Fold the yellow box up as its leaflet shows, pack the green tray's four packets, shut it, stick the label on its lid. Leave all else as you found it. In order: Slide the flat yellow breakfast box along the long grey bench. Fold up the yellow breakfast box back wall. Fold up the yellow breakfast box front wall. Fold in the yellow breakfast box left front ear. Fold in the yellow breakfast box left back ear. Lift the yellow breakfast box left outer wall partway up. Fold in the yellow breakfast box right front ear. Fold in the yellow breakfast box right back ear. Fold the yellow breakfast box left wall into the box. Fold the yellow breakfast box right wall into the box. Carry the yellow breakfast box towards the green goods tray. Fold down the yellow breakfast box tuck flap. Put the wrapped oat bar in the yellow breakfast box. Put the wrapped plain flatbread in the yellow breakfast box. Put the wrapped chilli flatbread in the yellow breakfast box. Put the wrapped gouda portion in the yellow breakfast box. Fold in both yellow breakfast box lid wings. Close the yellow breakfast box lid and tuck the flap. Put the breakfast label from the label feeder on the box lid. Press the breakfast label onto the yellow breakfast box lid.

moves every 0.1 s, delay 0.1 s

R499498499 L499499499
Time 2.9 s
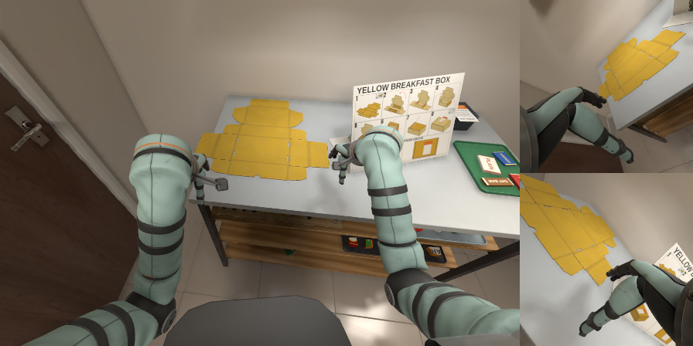C551 R558627356500600500493500600081t513490603i518589604m503590605e574620271 L468606325500600500506500400080t513510603i518411604m503411605e449621264

R499501499 L499501499
R500508499e499510500 L500508499e488508505
R500516499e497519501 L500516499e489518507
R499523499e497526501 L498523500e499525503
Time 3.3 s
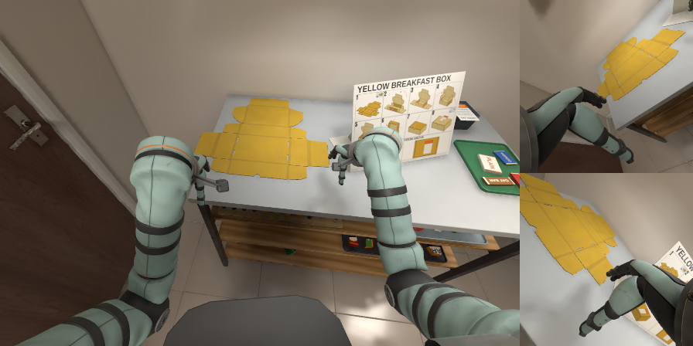C552 R558628355500600500493500600081t513490603i518589604m503590605e573621271 L468606325499600500507500400080t513510603i518411604m503411605e445621265

R499526500e498526500 L499526500e502526498
R500524499e498524500 L500524499e506525497
R500519498500500500500e497523502 L500519498e511523498
R500516498e497522503 L500517498500500500500e513522500
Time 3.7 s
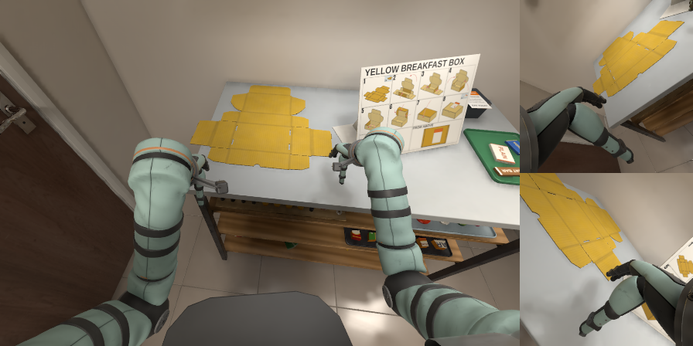C553 R558629352500600500493501600081t513490603i518589604m503590605e573620267 L468607322500600499506499400080t513510603i518411604m503411605e446620261

R500517499e497523503 L500521500499500500500e507522501
R499515500e496522504 L500521501498500500500e507522502
R499508499e495520506 L499514500e515518503
R499500499e496510504 Le511509502
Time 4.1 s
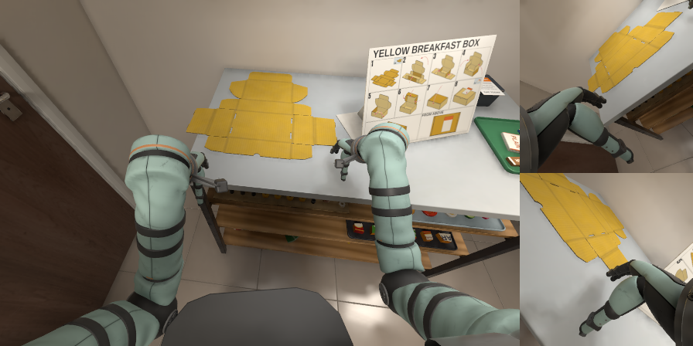C554 R558627349500600499493501600081t513490603i518589604m503590605e572620265 L468607319500600498506498400080t513510603i518411604m503411605e451620257

Re498501502
hold
L499500498
hold
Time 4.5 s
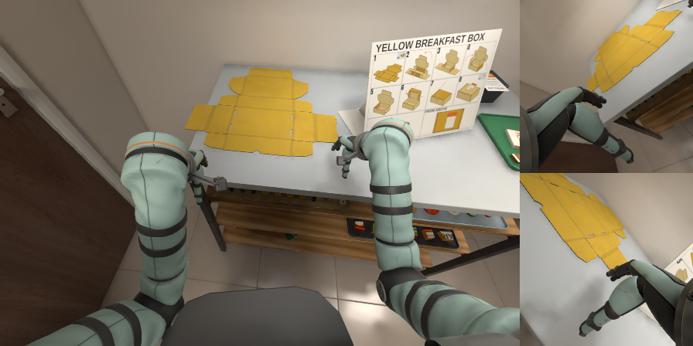C555 R558625348500600500494500600081t513490603i518589604m503590605e570621265 L468606318500600498506498400080t513510603i518411604m503411605e454621257

L500500500
L505499504500504500500
R500499499 L513500511501510502500
L520502518501516504500
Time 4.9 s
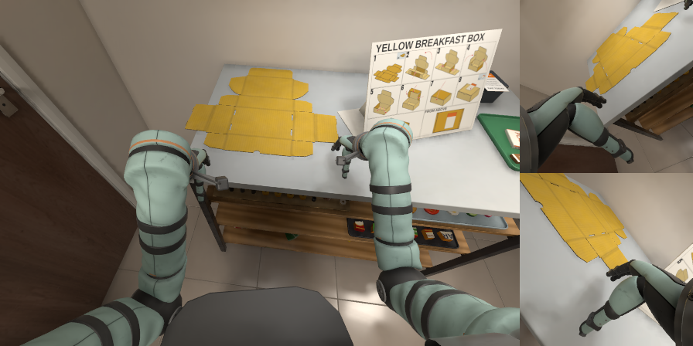C555 R558625348500600500493500600081t513490603i518589604m503590605e570621265 L470606319499600498502498400080t513510603i518411604m503411605e453621258

L523505525499521505500e460485536
L519508530497522506500e450474544
L508511535494520507500e442461548
L491509540492515506500e439448547
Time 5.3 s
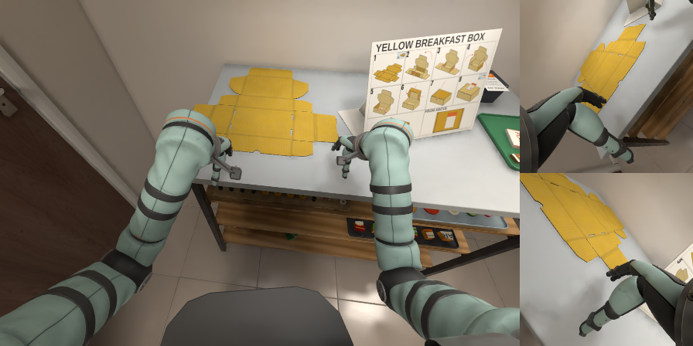C555 R558625348500600500494500600081t513490603i518589604m503590605e570621265 L478609331488599496473493404080t513510603i518411604m503411605e437614272

L471501546492507504500e440437541
L453488551494499500500e443430531
L441473553497493496500e449427520
L436461550501488493500e457431510
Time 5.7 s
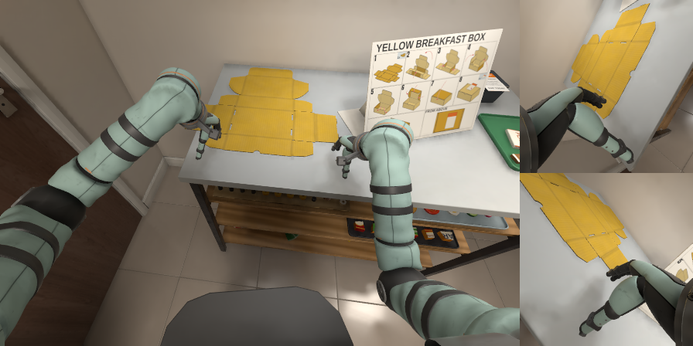C555 R558625348500600500493500600081t513490603i518589604m503590605e571621265 L464608352483598486467481407080t513510603i518411604m503411605e413588290

L438455543504486491500e466441501
L448456532506488492500e475454496
L464466520506491494500e485470496
L482481509e493486497
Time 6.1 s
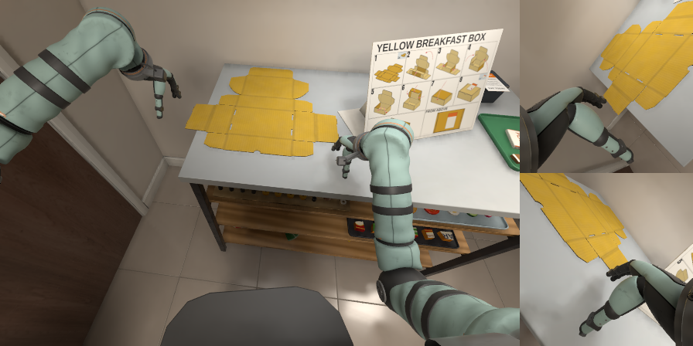C555 R558625348500600500493500600081t513490603i518589604m503590605e571621265 L439589370498599490484490402080t513510603i518411604m503411605e396559291

L494493503
hold
L501499499
hold
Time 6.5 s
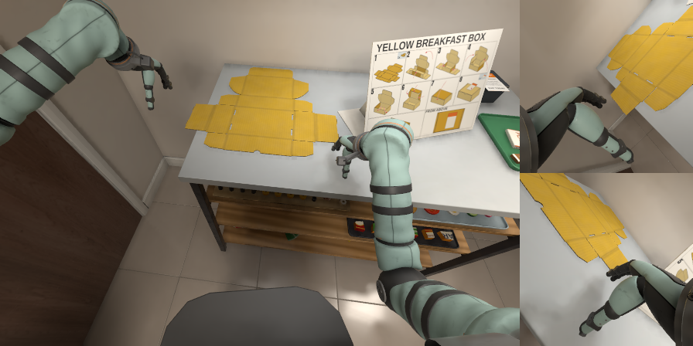C555 R558625348500600499493501600081t513490603i518589604m503590605e571621265 L438588371498600491485491402080t513510603i518411604m503411605e395558291

hold
hold
L501498497
hold
L500498498
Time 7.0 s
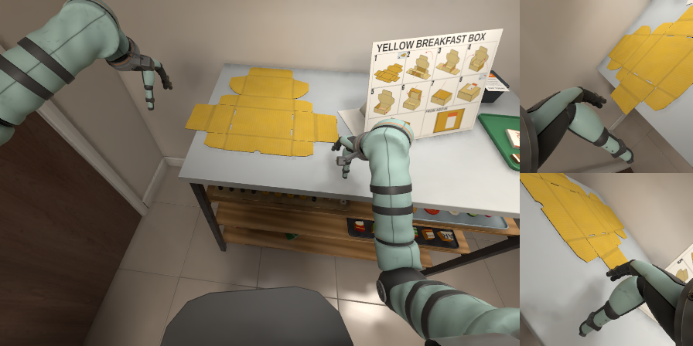C555 R558625348500600500493500600081t513490603i518589604m503590605e571621265 L438587370498600491485491402080t513510603i518411604m503411605e395558290

hold
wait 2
B506503495
B518510484
B531518473
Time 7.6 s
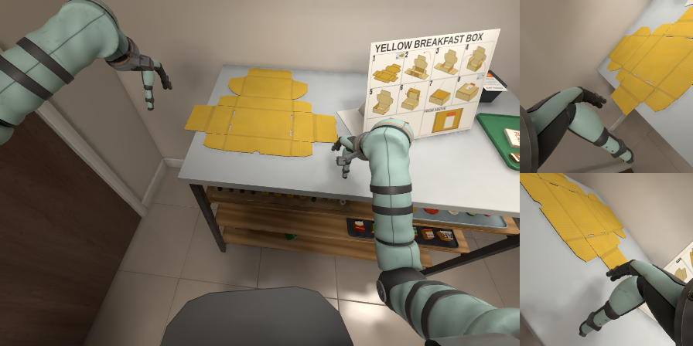C555 R558625349500600500493500600081t513490603i518589604m503590605e570621266 L437587371498600492485491402080t513510603i518411604m503411605e394558291

B541524464
B546526460
L498501503500499499500 B546525461
B539522466
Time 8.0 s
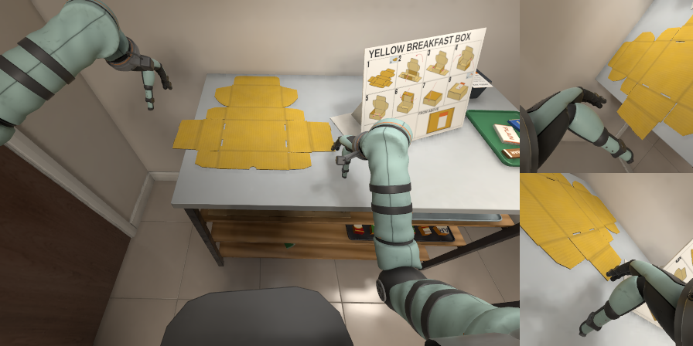C555 R559625348500600499493501600081t513490603i518589604m503590605e573621263 L438588371499600491485491402080t513510603i518411604m503411605e397558286

B528516475
B514508487
hold
hold
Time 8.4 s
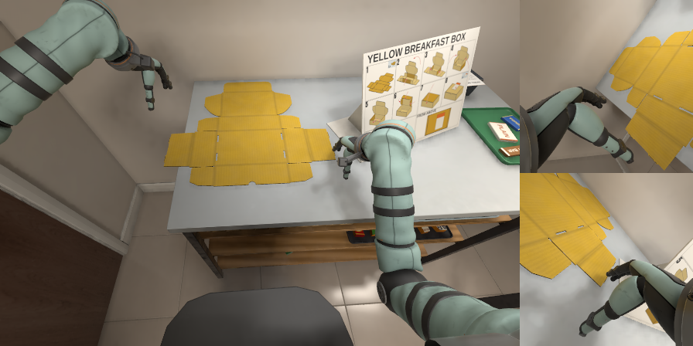C555 R559625346500600499493501600081t513490603i518589604m503590605e572621262 L439588369499600491486491401080t513510603i518411604m503411605e396557288

hold
hold
hold
hold
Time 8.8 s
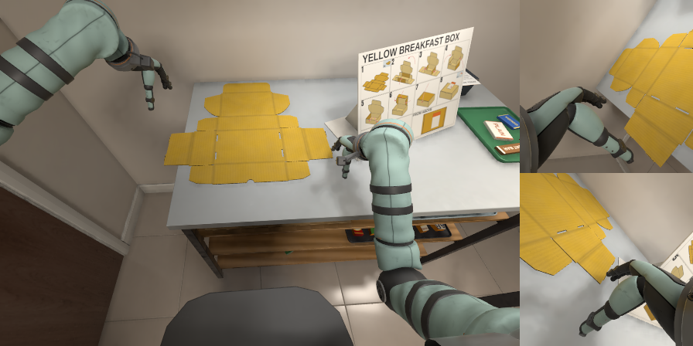C555 R558625348500600500493500600081t513490603i518589604m503590605e571621265 L438587371499600491486491401080t513510603i518411604m503411605e395558291

L500498498
R501497497501500500500
hold
Rt500501500i500499500m500499500 Lt500499500i500501500m500501500
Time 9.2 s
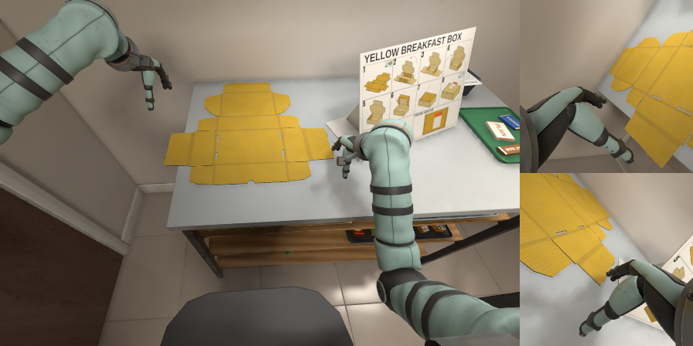C555 R558625348500600500493500600081t513490603i518589604m503590605e571621265 L438587370499600492486491401080t513510603i518411604m503411605e395558290

R498499507499499500500t500506501i500494501m500493500e505496509 L500505503t500494501i500506501m500507500
R494499518499498500500t500511501i500489501m500488500e507491518 L500512507t500489501i500511501m500512500
R491500532498496500500t500515501i500486501m500488500 L500524511t500485501i500514501m500512500
R487499543498494500500t500513500i500488500m500488500 L501536514t500487500i500512500m500512500
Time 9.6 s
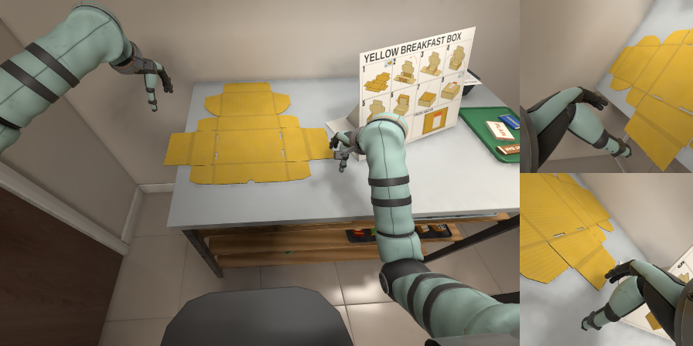C555 R556625353500600498491502600070t513498604i518580605m503581605e572620268 L438591373499600491486491401070t513502605i518420605m503419605e396559291

R485499549498493500500t500511500i500490500m500489500 L500544515t500489500i500510500m500511500
R484499551498493500500t500507500i500496500m500496500 L500545515t500493500i500504500m500504500
R485498551498493500500t500501500i500500499 L500545515t500499500i500500499
R485498551499493499500t500503500i500498500m500499500 L500544515t500497500i500502500m500501500
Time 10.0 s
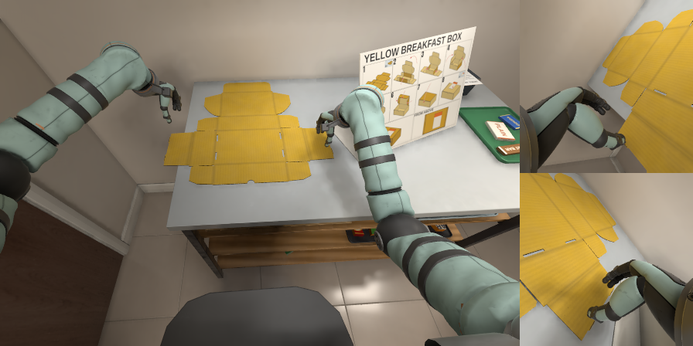C555 R549626378501600493480507598048t513510605i518570605m503571605e570604290 L438613380499600491486491401048t513490605i518430605m504429605e404570293

R487498543499494499500t501517498i500489499m500493499 L500536513t501483497i500511499m500507499
R491498530500496500500t500501500i500498500m500497500 L500523510t500499500i500502500m500503500
R495497516501498500500 L500511505
R498497505501499500500 L501502501
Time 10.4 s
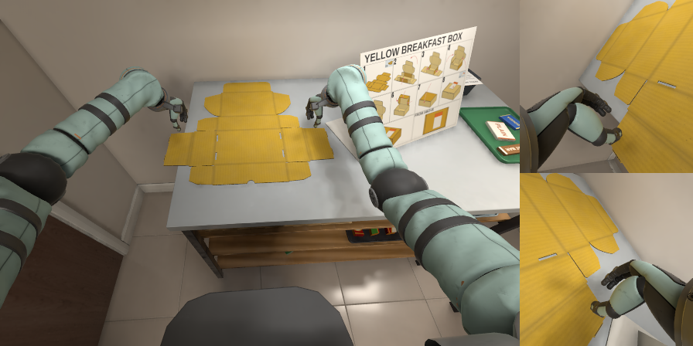C555 R545626392502600491473509596039t513515604i518566605m503567605e565590302 L438626385499600491485491401039t513485604i518434605m504433605e412574295

hold
hold
hold
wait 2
R500497497 L500498499
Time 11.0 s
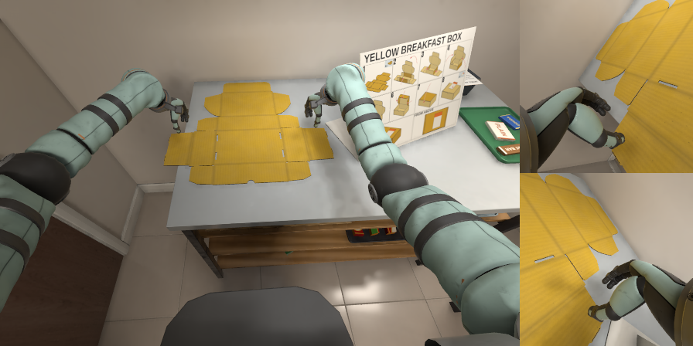C555 R545626392502600492473509596044t513511605i518568605m503568605e565589303 L438626385499600491486491401044t513489605i518432605m504432605e412574296

hold
hold
hold
R499511497 L503510496
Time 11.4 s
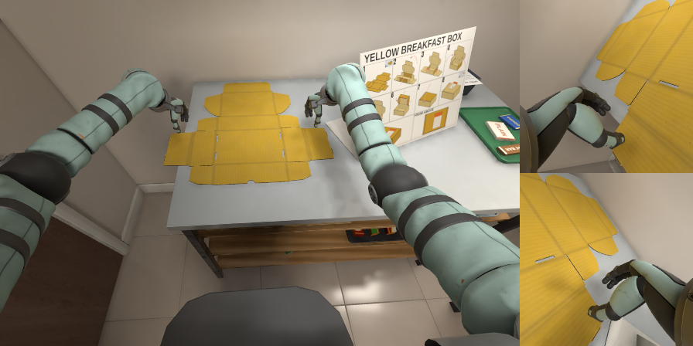C555 R545625392502600492473509596044t513511605i518568605m503568605e565590302 L438626386499600491486491401044t513489605i518432605m504432605e412574296

R498522494 L504522494
R497520494 L504520494
R497513493 L504512493
R497506485499500500500 L505505486
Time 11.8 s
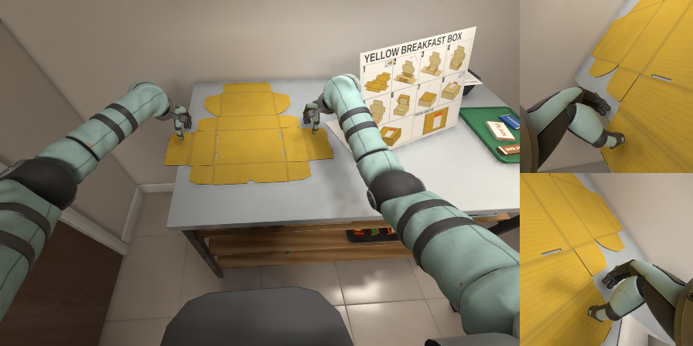C555 R544633391502600492473509596044t513511605i518568605m503568605e564592301 L439633384499600491486491401044t513489605i518432605m504432605e413578295

R498501475 L505501476499500500500
R500500469498500499500m500499500 L504500469497500500500
R501500468497500499500 L503500467497500500500m500501500
R502500465496500499500i500499500 L503500465497500501500i500501500e478501485
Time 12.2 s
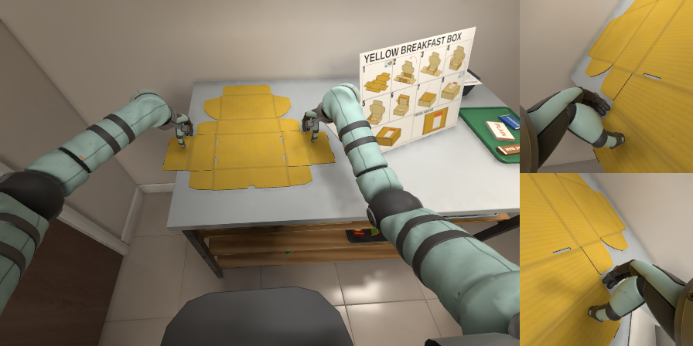C555 R543634382503600491473510596045t513511605i518568605m503568605e566601294 L441634376499600491486490401044t513489605i518431605m503432605e406581290

R503500462496500499500 L502500462496500501500
R503500459496500499500i500498501 L502500459495500500500i500502501
R503500457495500499500 L503500456495500500500
R504500457495500499500i500497501e510515476 L503500456495500501500i500503501
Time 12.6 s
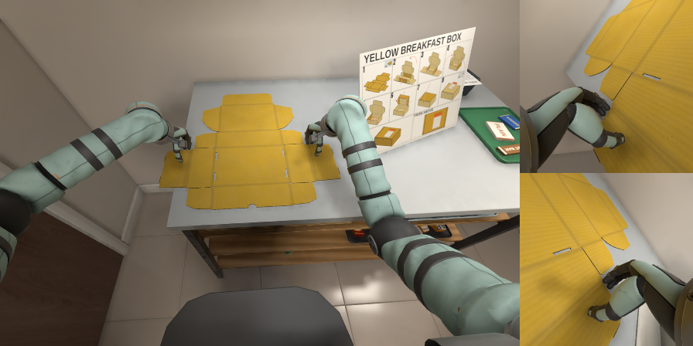C555 R544634367504599487473513595045t513511605i518569605m503567605e568611284 L442634361498599487486487402044t513489605i518431605m504433605e396581283

R503500457495500499500e514513477 L503500456495500501500
R503501459495500499500i500497500 L503501458495500500500i500504500
R504501461495499499500 L503501460495501500500
R503501464496499499500 L502501463495501501500
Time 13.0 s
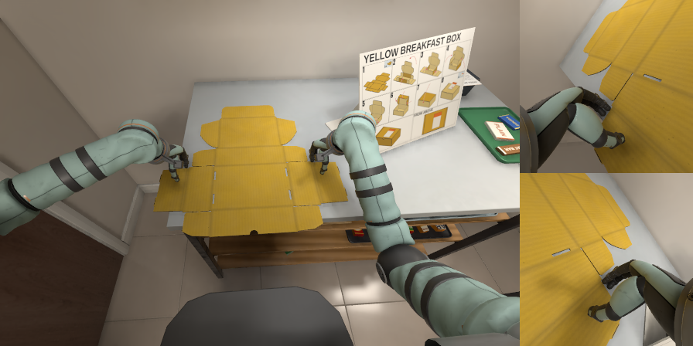C555 R545633347505598482474519595044t513511605i517568606m503567605e571619270 L443633341498598482486482403044t513489605i517432606m504433605e386581274

R503501467496500499500i500498499e505508481 L502500466496500501500i501502499
R503501472496500499500e512504486 L502500472496500501500
R503500478497500499500i501499499e510502490 L502500478
R502500487 L502500487
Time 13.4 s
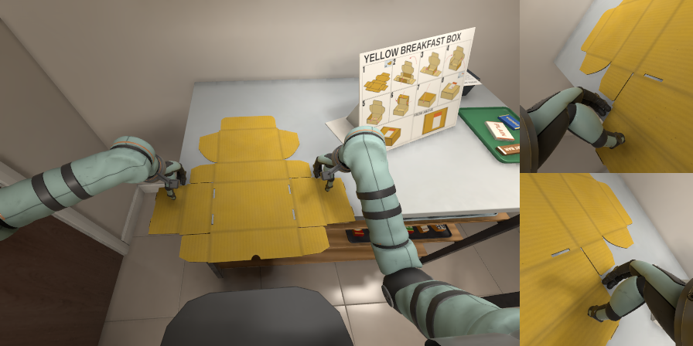C555 R546633335506598479474522594043t513511605i517566605m503567605e574621264 L444633329497598478486478403043t513489605i518434605m504433605e383580270

L500500494498500500500i500499500m500499500
Ri500500501m500501501
Ri500501501 L500500499m500499501
R501498500t500497500i500504501m500504501 L500499500t500497500i499503501m500502501
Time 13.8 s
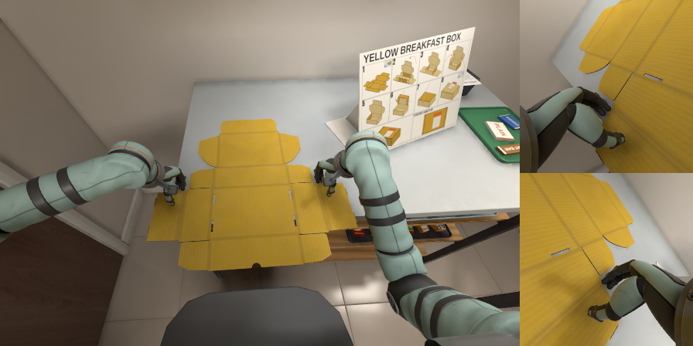C555 R546633332506597478474523594043t513511605i518566605m503567605e575622262 L444633325497597477486476404043t513489605i518434605m504433605e382579269

R503492503t500492500i500511500m500511500 L497492503t500495500i499505501m500504501
R503485505t500490500i500515500m500514500 L494485506499500500500m500505500
R495484500501499499500i499509500m500508500 L492484507496498495500t500495500m500505500
R484486492503497499500t500496500i499502500m500502500 L491487506492497488500t500495499i500504499m500502499
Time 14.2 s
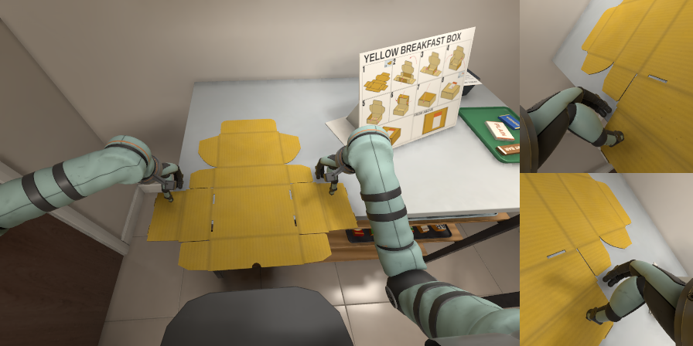C555 R547629333506597477474523594062t513503605i518578606m503578606e574621265 L443630327498597475486475404035t513485605i517438606m504437606e381576269

R471484483505495499500e494501500 L487487507488495481500t501483496i500512497m500506498
R461483477507494498500e496500501 L485486509484493475500t500498500i500502500m500502500
R456488475508494498500e491502498 L487488512483492472500t499503501i500497501m500500501
R455494475507494499500e493501499 L492493513483492472500m500498501
